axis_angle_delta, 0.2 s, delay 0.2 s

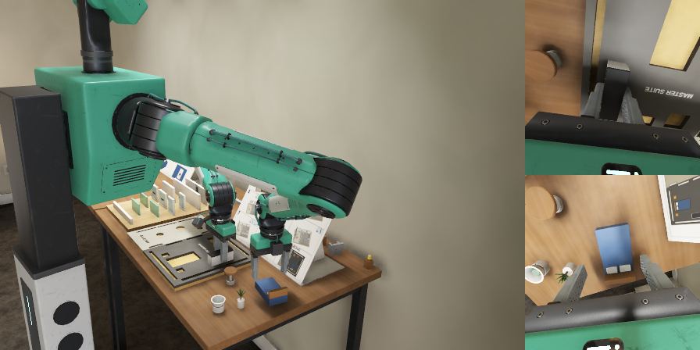R 368 -323 78, 0 1 -100, 95 -31 0, 82. L 356 -110 46, 1 1 -100, 12 99 1, 27. Base. Camera -410 -1091 757, 65 68 -33, 73 -68 3

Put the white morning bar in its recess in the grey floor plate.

right position: 0.0 0.0 0.0
left position: 0.0 0.0 -0.3; gripper: 4.0
base: 0.0 0.0 0.0
